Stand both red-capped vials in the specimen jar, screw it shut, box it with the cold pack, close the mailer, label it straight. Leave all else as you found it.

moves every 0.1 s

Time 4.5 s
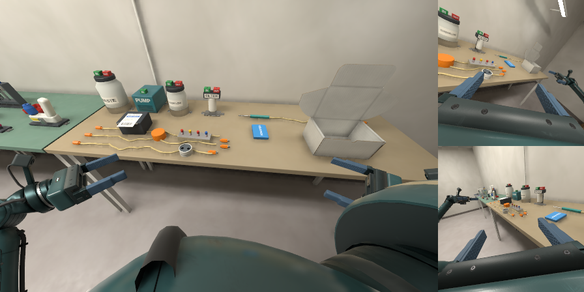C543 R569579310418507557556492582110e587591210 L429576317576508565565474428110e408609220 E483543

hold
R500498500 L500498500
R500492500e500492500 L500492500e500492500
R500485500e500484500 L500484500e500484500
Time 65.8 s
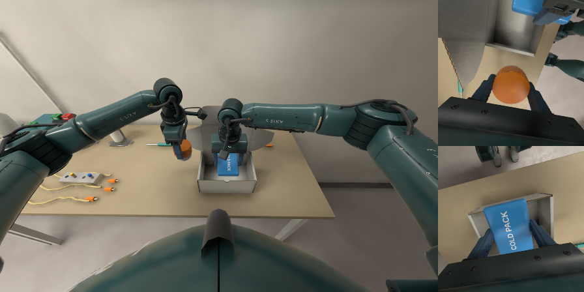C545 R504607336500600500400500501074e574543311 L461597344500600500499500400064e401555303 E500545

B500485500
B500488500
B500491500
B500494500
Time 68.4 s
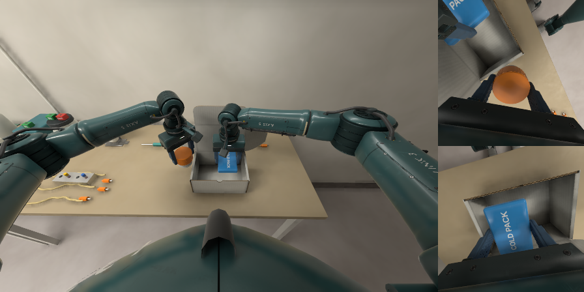C545 R505618346500600500400500502074e570548311 L462604343500600500428500431064e400556302 E500545

R503540502
R501547501
R500548500
R500543500
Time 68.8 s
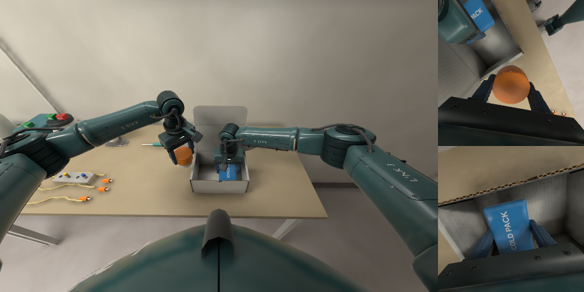C545 R505637346500600500400500503074e567557310 L462604343500600500428500430064e400556302 E500545

R500533500
R500522500
R500509500
R500503499500500500511
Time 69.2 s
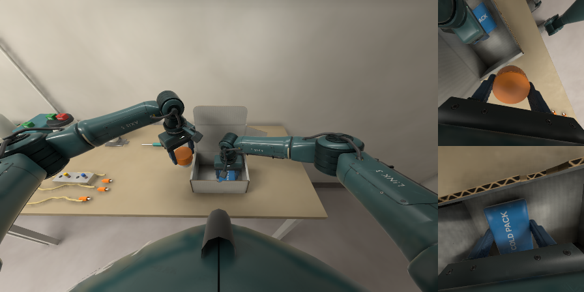C545 R505645346500600500400500503074e565563309 L462604343500600500428500430064e400556302 E500545

R500500500
hold
hold
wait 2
R500488500
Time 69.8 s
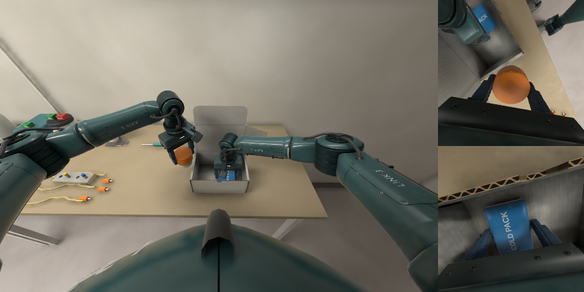C545 R505645346500600500400500503085e565563309 L462604343500600500428500430064e400556302 E500545

R500475500
R500461500
R501454499499501501505 L501500500
R503449497497505505500 L509502501
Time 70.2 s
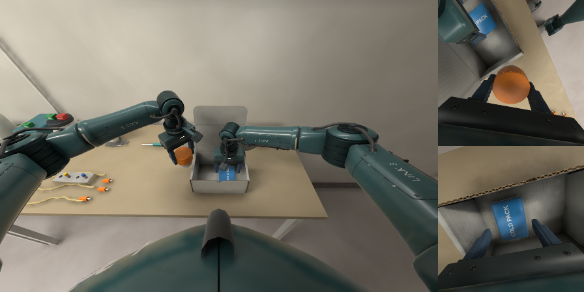C545 R505630346500600500400500503089e569555310 L462604343500600500428500430064e400556302 E500545

R506451494495510510500 L518505501
R509460491492516515500 L529508501
R512467490489521519500 L536511501500501500500
R514472490488523521500 L538511501
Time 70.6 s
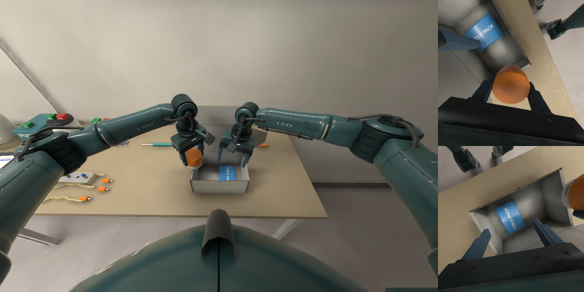C545 R509612343479597492405482526090e583551307 L473607343500600500428499431064e409558306 E500545

R515473491489523522500 L535510501
R515474493489523522500 L526508501
R515475495488523522500 L517506501
R516476498488523522500 L509503501
